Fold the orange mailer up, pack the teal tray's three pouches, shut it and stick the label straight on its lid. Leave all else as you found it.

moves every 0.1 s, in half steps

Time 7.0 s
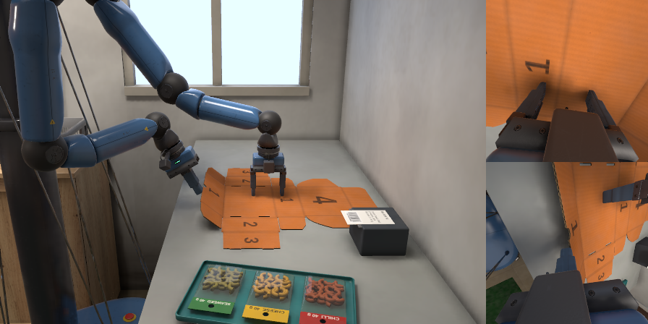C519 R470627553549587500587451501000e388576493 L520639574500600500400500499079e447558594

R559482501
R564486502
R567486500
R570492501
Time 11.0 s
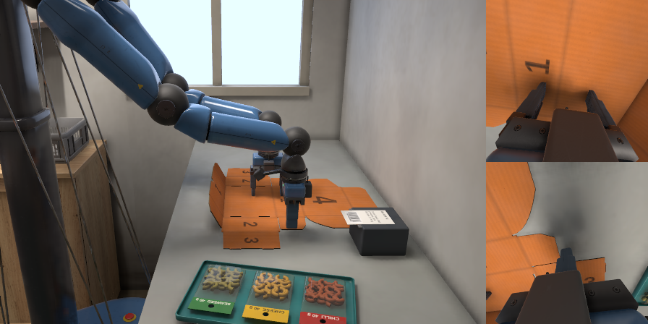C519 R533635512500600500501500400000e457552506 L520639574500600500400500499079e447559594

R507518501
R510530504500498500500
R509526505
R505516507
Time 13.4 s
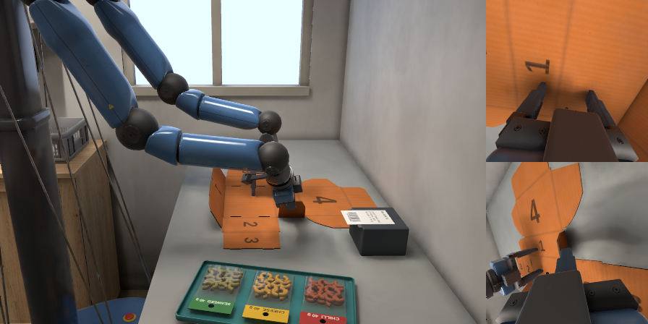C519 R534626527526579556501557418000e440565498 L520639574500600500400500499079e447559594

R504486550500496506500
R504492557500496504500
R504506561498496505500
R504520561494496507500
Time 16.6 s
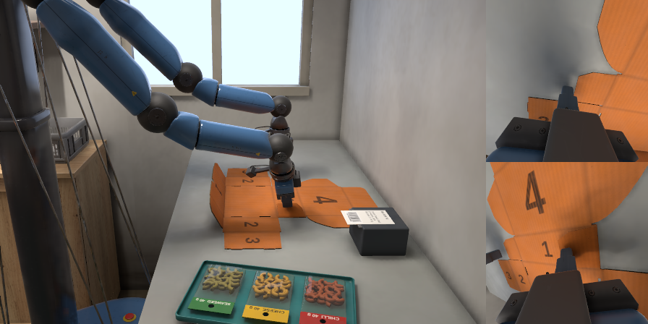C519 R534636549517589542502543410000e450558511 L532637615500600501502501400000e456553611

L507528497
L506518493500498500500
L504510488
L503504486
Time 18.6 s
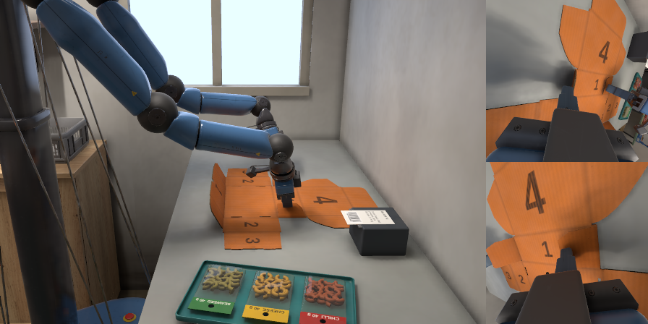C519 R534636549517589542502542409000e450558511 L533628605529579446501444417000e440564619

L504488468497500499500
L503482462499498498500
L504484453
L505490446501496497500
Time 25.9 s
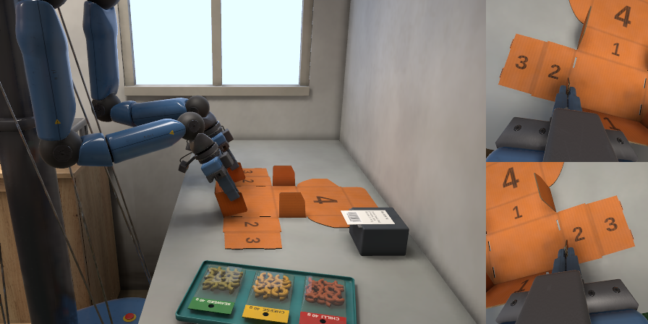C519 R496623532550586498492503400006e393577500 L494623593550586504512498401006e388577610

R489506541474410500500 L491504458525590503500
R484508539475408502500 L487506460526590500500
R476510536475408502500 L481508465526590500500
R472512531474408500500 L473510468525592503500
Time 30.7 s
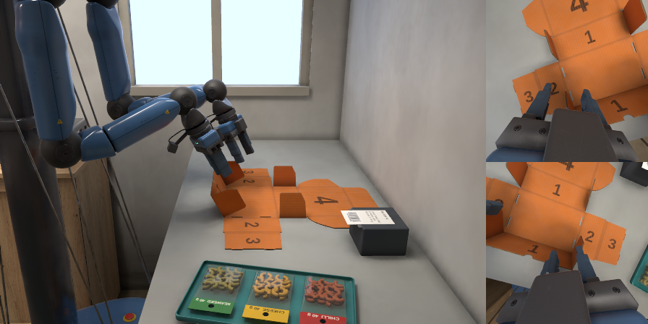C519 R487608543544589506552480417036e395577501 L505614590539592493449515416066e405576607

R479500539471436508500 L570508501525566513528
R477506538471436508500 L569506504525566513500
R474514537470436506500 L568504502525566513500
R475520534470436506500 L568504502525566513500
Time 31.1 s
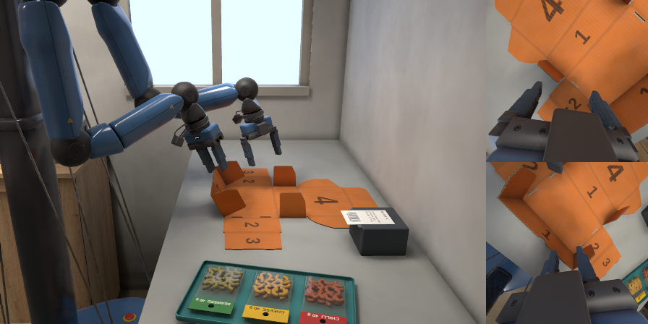C519 R482610551537593505585469458036e398577503 L521615590525597494413520455094e427570604

R477526533471436508500 L569506504525566513500
R481526532473440507500 L565506505522562512500
R489516520484464504500 L540502503514538507500
R496504506496488502500 L512500502504512500500
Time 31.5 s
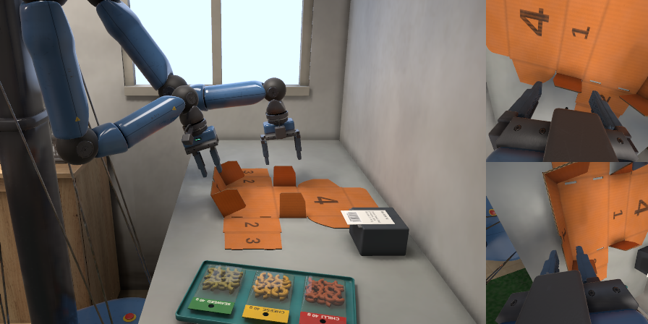C519 R479615557531595501595469501036e401577506 L534617591515599500401515497094e445561602

hold
hold
L497498499500500500500
R500500500
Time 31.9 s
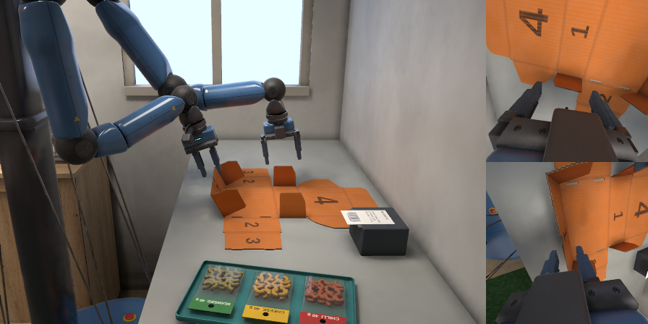C519 R478614557531595501595469502036e401577506 L533616591516599500401516498094e445561602

R502520499499502492500 L503516501
R504552498499502477500 L503544503
R507566497500500474500 L501562502
R516560498 L498566501
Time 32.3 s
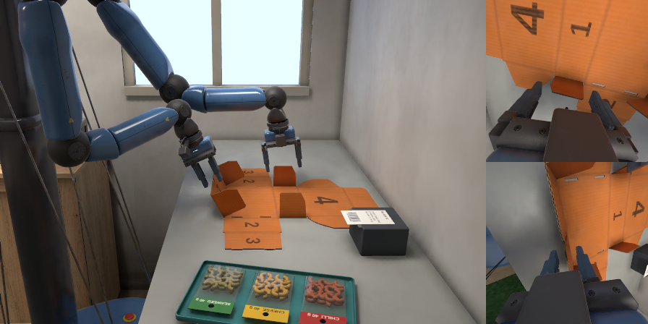C519 R479622557541591500591459501036e396577502 L534623592516599500401516498094e446560602

R518542501500500496470 L498550501
R512520502 L500524500
hold
hold
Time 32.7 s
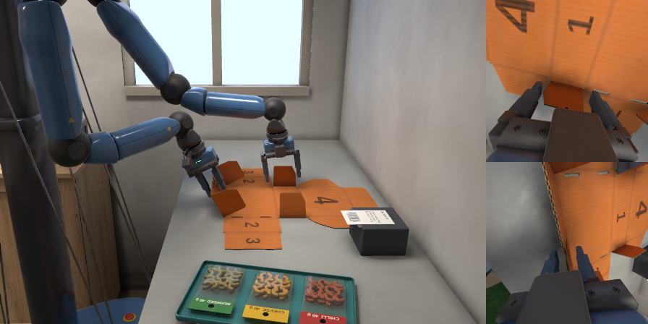C519 R482630557544590500590456501036e397577502 L534632592516599500401516498094e446560602

R497498499
hold
hold
hold
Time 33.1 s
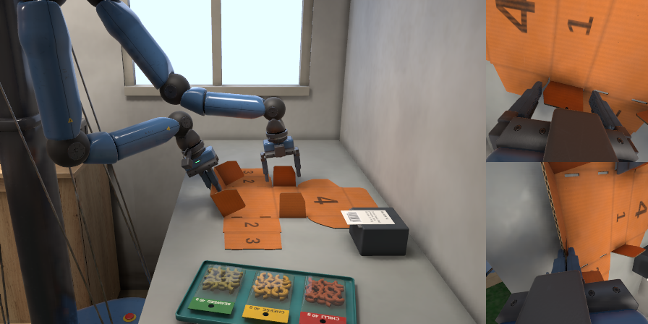C519 R482629557544590500590456501007e397577502 L534632592516599500401516498094e446560602

R504498500501500513500
R513498501500500537497
R518500501500500552504 L498500501
R520504500500500556500 L494502500
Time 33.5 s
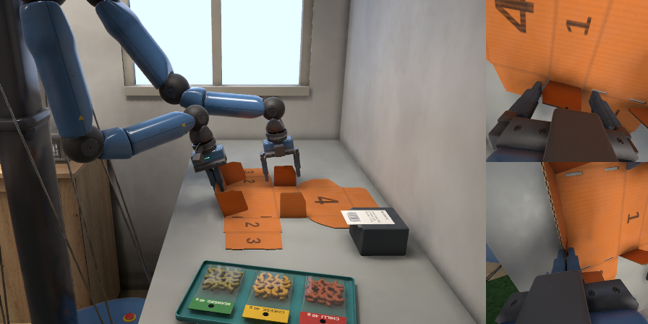C519 R484629557523597501597477501007e407576509 L533631592516599500401516498094e446560602

R517510499499500544500 L492502501
R508518499499500522500 L489502500
R500522500 L487502501
L485498500
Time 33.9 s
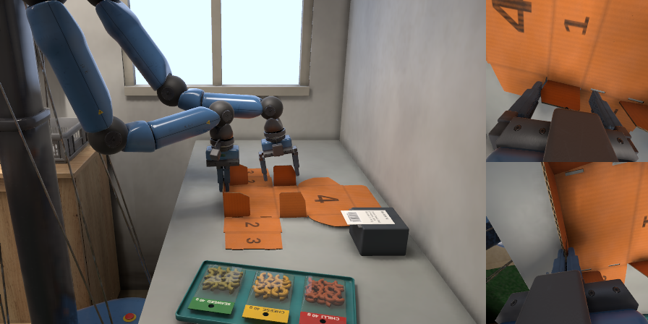C519 R487628557503600500600497501007e417573515 L532631592517598500402517498094e444562602

L483492501
L478488500
R497522499 L474482500500500506500
L470478500499500509500
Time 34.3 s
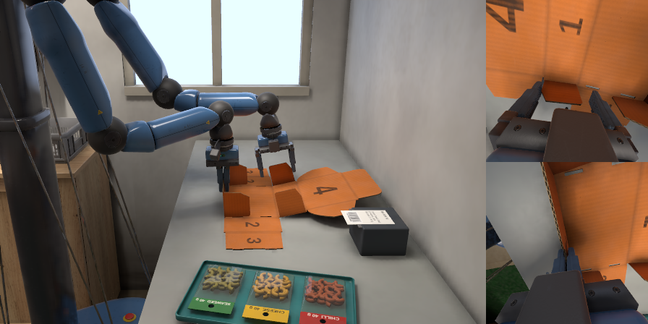C519 R487628557503600500600497502007e417573515 L529627592517599501401517498094e440564602

L465474499500500515500
L458470498499500524500
L454472498499500529500
L450474499499500529500
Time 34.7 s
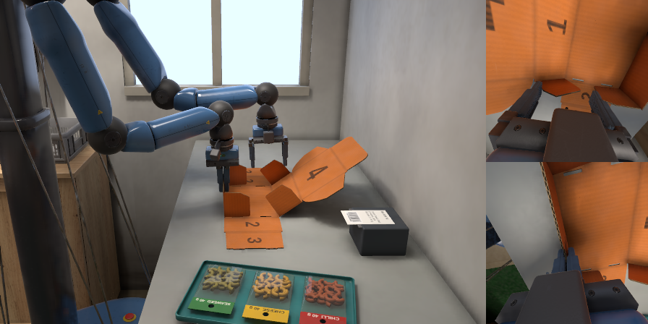C519 R487628557503600500600497502007e417573515 L521620591503600500400503498094e440564602

L447480498500502526500
L447490498500502520500
L450500499
L457506501
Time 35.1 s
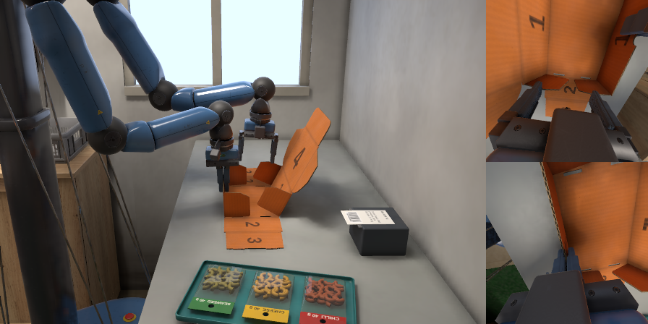C519 R487628557503600500600497502007e417573515 L510616591492600500400492499094e436566603

L468510501
L476516499501500502500
L485516500500500500472
hold
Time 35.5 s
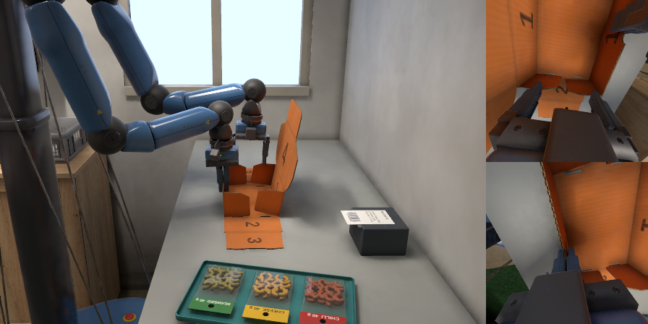C519 R486628557503600500600497502007e417573515 L504618590493600500400493498094e431569603

hold
hold
hold
hold
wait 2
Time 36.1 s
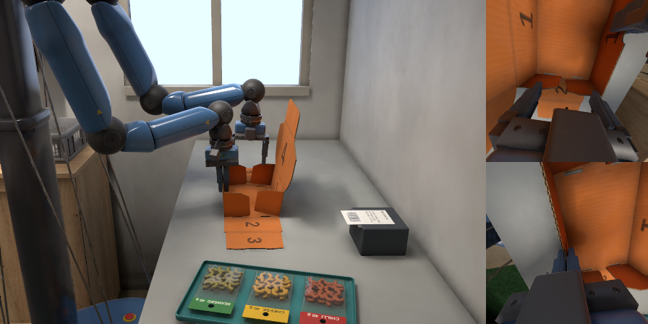C519 R486628557503600500600497502007e417573515 L504618590493600500400493498091e430569603

hold
hold
hold
hold
L501506502500500500500
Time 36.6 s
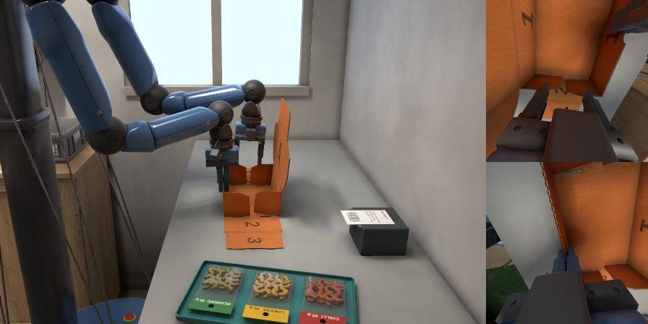C519 R486628557503600500600497502007e417573515 L504619590492600500400492499066e431569603

L500514500500500494500
L500518500500500489500
L501520502501500491500
L503518501500500496496
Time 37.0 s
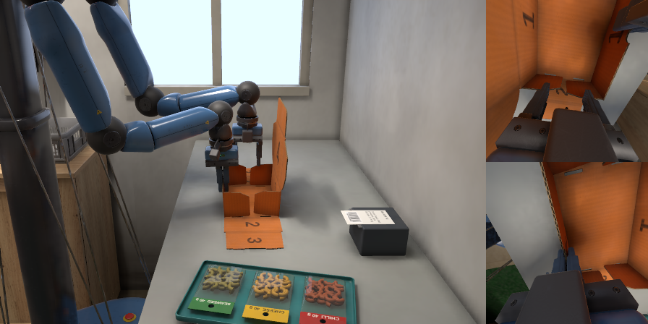C519 R486628557504600500600496502007e417573515 L504620590500600500400500498066e426571603

hold
hold
hold
R497522499501502502519
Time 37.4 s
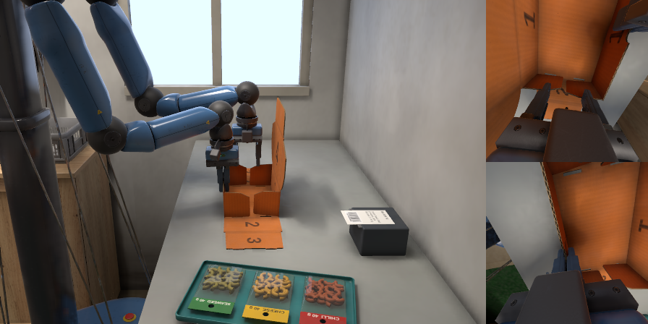C519 R487628557504600500600496502007e418573515 L504620590500600501400500498062e426571603

hold
hold
R496522500498502501500
hold
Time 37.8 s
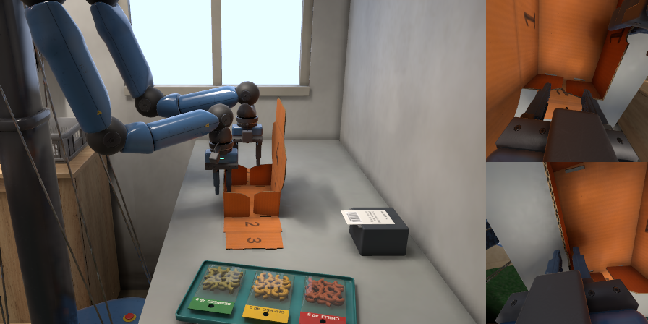C519 R486631557503600500600497502026e417573515 L504620591500600500400500499061e426571603

hold
R502472499
R502424499501500502500
R508404484502512499500
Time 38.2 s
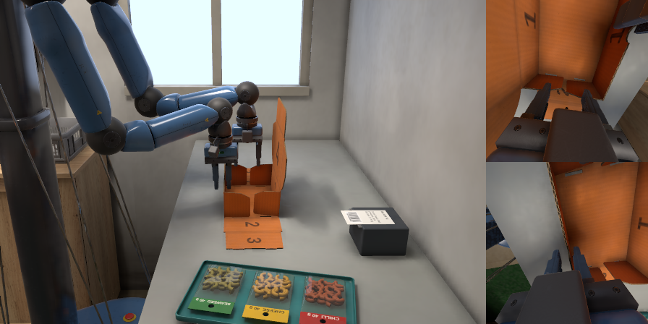C519 R486623557503600500600497502026e417573515 L504620591501600500400501499061e426571603

R519420453506532493500
R528450423507548491500
R536480405508560492500
R537504398507566495500
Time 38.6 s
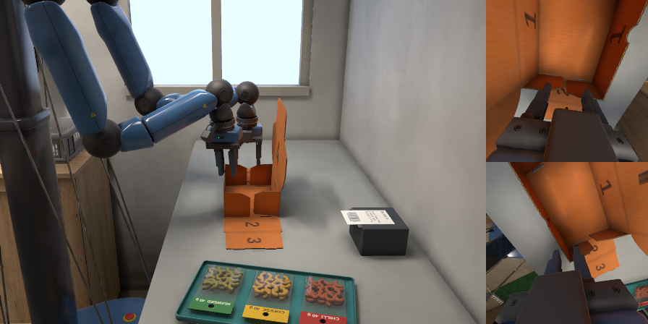C519 R491610542509599504594492468026e415574510 L504620591501600500400501499061e426571603

R535516398504566498500
R535524397503566501474
R535530397502566506500
R535532397502566506500
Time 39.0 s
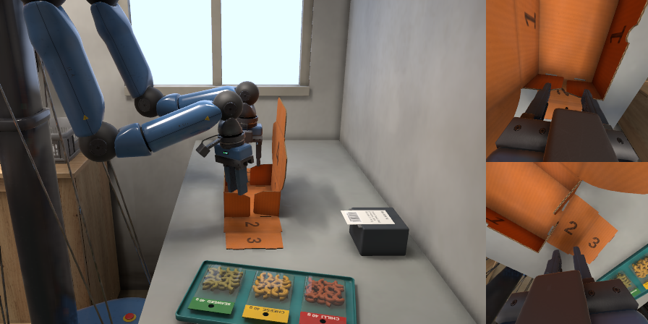C519 R497614522511599502572494430026e416574505 L504620591501600500400501499061e426571603

R535534397502566506500
R535534397501566508500
R532534395500566511500
R529550410501558508500
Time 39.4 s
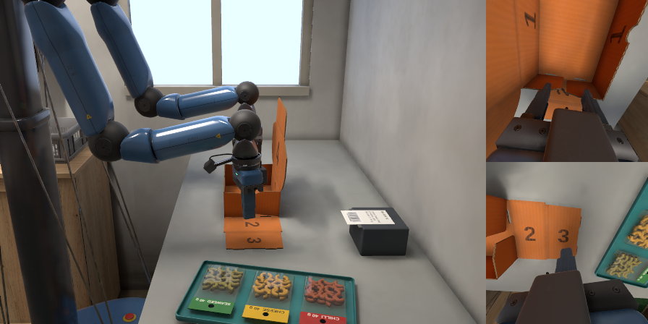C519 R505621499505600500529499404000e424572500 L504620591501600500400501499061e426571603

R522576434500540506500
R512570462500522504500
R505536487499510503500
hold
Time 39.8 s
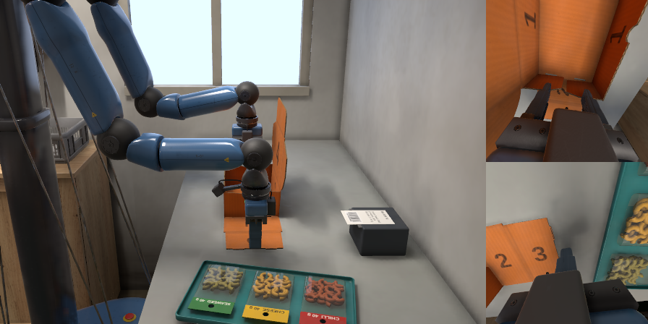C519 R508635486500600501501501400000e430570496 L504620591501600501400501499061e426571604

hold
hold
hold
R504502500
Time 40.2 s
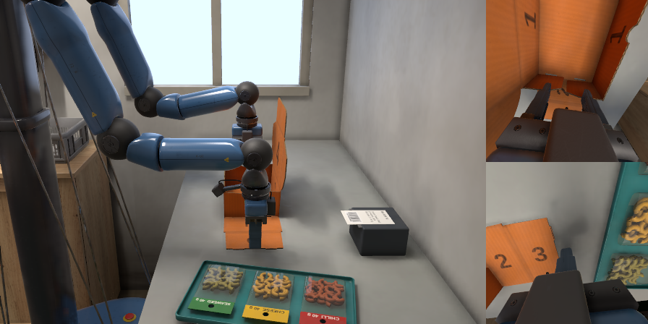C519 R508635486500600500501500400000e429570496 L504620591501600500400501499061e426571603

R507502501
R507502501
hold
R503502501
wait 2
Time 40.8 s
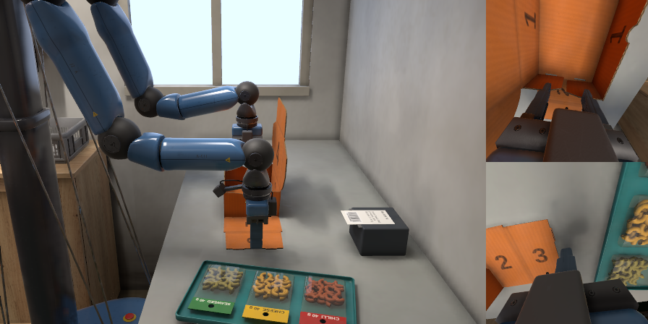C519 R509635486500600500501500400000e430570496 L504620591501600500400501499061e426571603

R506514504500498500500
R511528506500496500500
R509526507
R504516509
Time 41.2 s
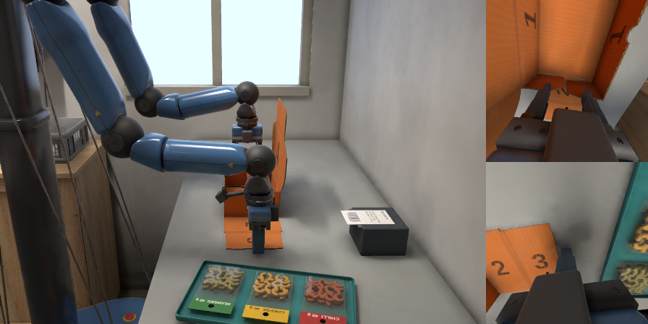C519 R510639487500600500503500400000e432569497 L504620591501600500400501499061e426571603

R502508514
R502504516
R501502513501500493500
R501500508501500482500
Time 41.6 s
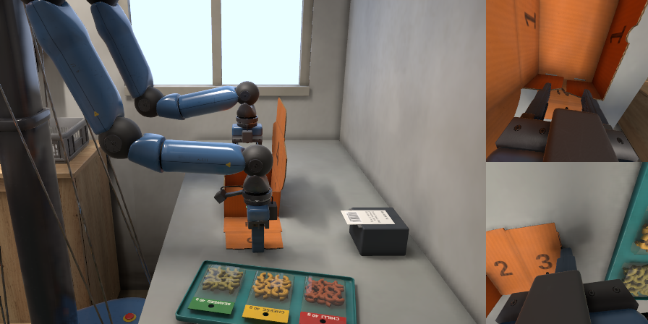C519 R510639489505600500503500400000e430570497 L504620590501600501400501499061e426571603

R500500506500500470500
R500498506500500459500
R501488508506500467500
R502476510514500488500
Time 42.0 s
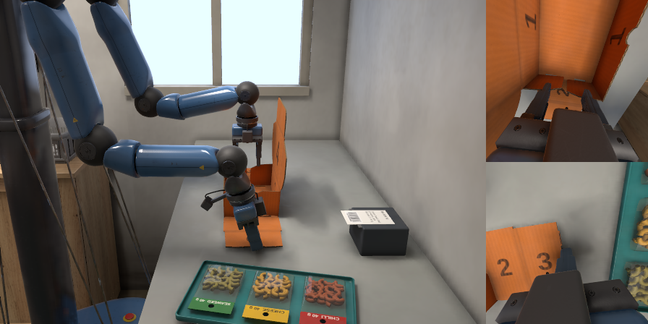C519 R510637490528596502503502400000e415575499 L504620590501600501400501498061e426571603

R504466514528500499500
R502460516539500501500
R503456523546500502500
R501456528551500502500
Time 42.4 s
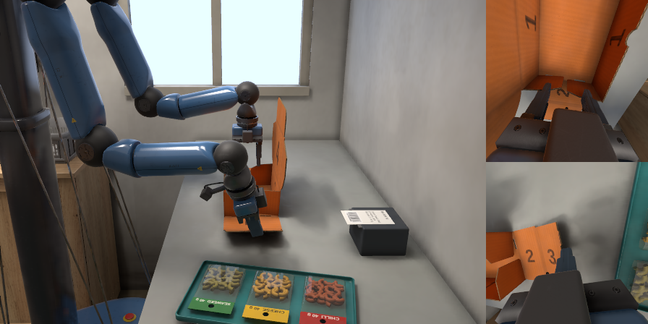C519 R510628493527592530503531405000e417574496 L504620590501600501400501498061e426571603

R501456532550498501500
R502456536548498501500
R501456539543498504500
R501454539536498504524
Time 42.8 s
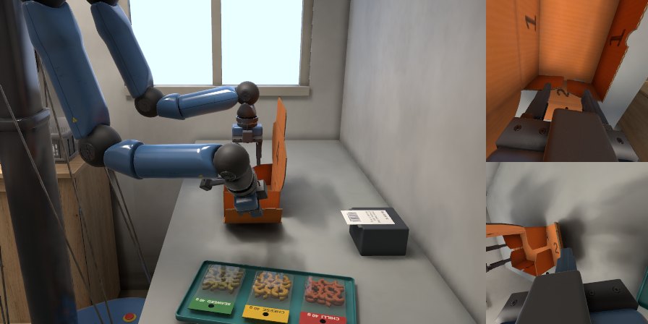C519 R510619500525579557503558418000e420573493 L504620590501600501400501498061e426571603

R505456543529498503500
R507458549522500501540
R508464555517502499540
R504474557514502498540
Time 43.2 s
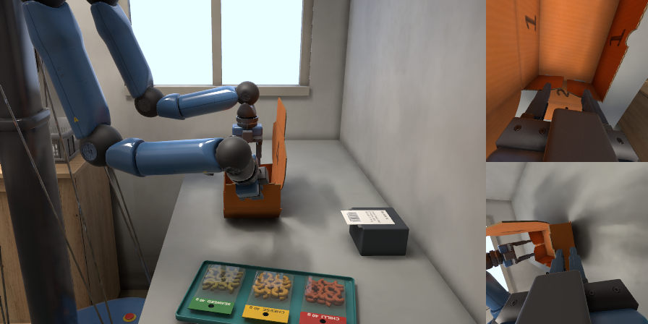C519 R510609512524567571502572431021e420573493 L504620590501600500400501498061e426571603

R501490558514504496540
R500504556515506494540
R500516563513508495540
R501526569510510494530
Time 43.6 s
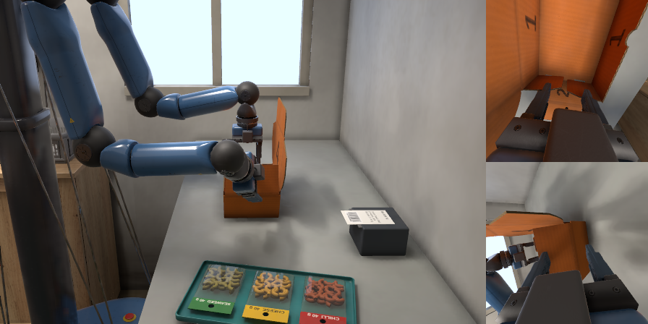C519 R510610525531558575502579439078e415575497 L504620590501600500400501498061e426571603

R500530574508510492500
R500528572506508493500
R500520546
R501508517
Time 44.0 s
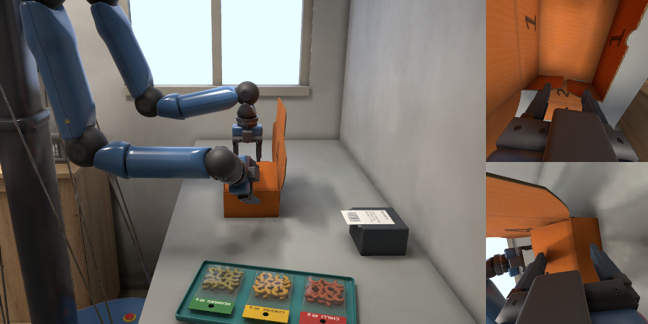C519 R509615537536554576502581441087e409576500 L504620590501600500400501498061e426571603

R503502503
R503502501500500500500
hold
R502506510487500501497
